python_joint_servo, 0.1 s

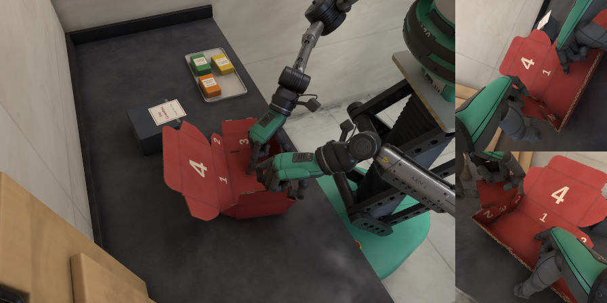R joints 39 27 -63 104 27 -55 55, 444 62 11, -12 36 -93, 95 31 -1, 71, tips 15 -10 122, 15 109 122, 6 44 74, -10 40 66, -21 39 59. L joints 18 58 -35 130 14 -59 29, 467 194 87, 30 19 -93, -87 45 -20, 28, tips 15 -17 107, 16 -76 107, 6 -44 75, -10 -40 66, -21 -39 60. Torso joints 248. Base. Camera 632 571 743, -9 -61 -79, -99 15 0
right.servo_j([0.681, 0.477, -1.097, 1.808, 0.473, -0.953, 0.963])
right.gripper.move(0.071)
right.move_thumb(0.015, -0.010, 0.122)
right.move_index(0.015, 0.109, 0.122)
right.move_middle(0.006, 0.044, 0.074)
right.move_ring(-0.010, 0.040, 0.066)
right.move_little(-0.021, 0.039, 0.059)
left.servo_j([0.311, 1.011, -0.619, 2.264, 0.249, -1.024, 0.514])
left.gripper.move(0.028)
left.move_thumb(0.015, -0.017, 0.107)
left.move_index(0.016, -0.076, 0.107)
left.move_middle(0.006, -0.044, 0.075)
left.move_ring(-0.010, -0.040, 0.066)
left.move_little(-0.021, -0.039, 0.060)
torso.move(0.248)
base.move(0.000, 0.000, 0.000)

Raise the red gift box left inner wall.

right.servo_j([0.680, 0.472, -1.105, 1.789, 0.484, -0.954, 0.955])
right.gripper.move(0.056)
right.move_thumb(0.012, -0.007, 0.122)
right.move_index(0.014, 0.104, 0.123)
right.move_middle(0.006, 0.044, 0.073)
right.move_little(-0.021, 0.039, 0.058)
left.servo_j([0.282, 1.067, -0.585, 2.257, 0.283, -0.989, 0.528])
left.gripper.move(0.026)
left.move_thumb(0.016, -0.018, 0.106)
left.move_index(0.016, -0.077, 0.108)
left.move_middle(0.006, -0.044, 0.074)
